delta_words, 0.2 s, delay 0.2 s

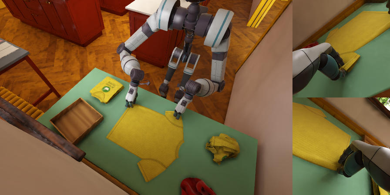R -87 952 602, 0 100 -2, -49 -2 -87, 15, tips 22 39 153, 30 74 155, 6 75 154. L 265 952 516, -1 100 -1, 48 1 87, 16, tips 21 -38 153, 30 -73 155, 6 -74 155. Base. Camera 974, 2 82 58, 100 -2 0

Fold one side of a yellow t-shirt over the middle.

R left 2 down 3 near 4 tipaway 0 close 15t500508500i500490499m500492500 L left 3 down 2 near 4 tipaway 0 close 15t500492500i500509499m500508500 B500500500
